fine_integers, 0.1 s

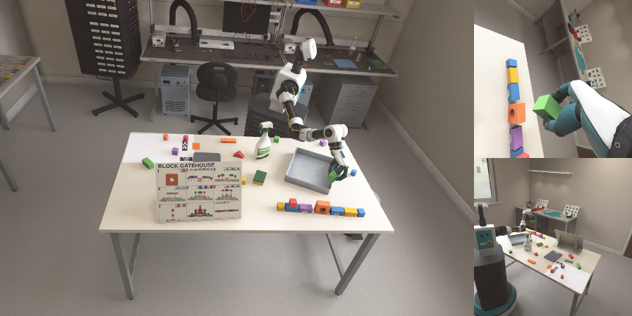R 505 -707 242, -11 -32 -94, 94 -33 0, 31, tips 15 23 124, 24 68 126, 6 68 125, -10 43 56, -22 42 51. Base. Camera 465 -1996 1256, -28 72 -63, 90 43 10
50502,-70668,24216,23756,16904,-4174,3060,1532,2264,12434,2357,6810,12574,623,6839,12458,-1015,4255,5604,-2169,4157,5088,0,0,0

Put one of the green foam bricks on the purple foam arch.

48647,-72308,21112,25344,14734,-4522,1600,1596,3396,12224,2286,6180,12438,591,6415,12349,-1053,4204,5584,-2124,4158,5075,5,1,-1
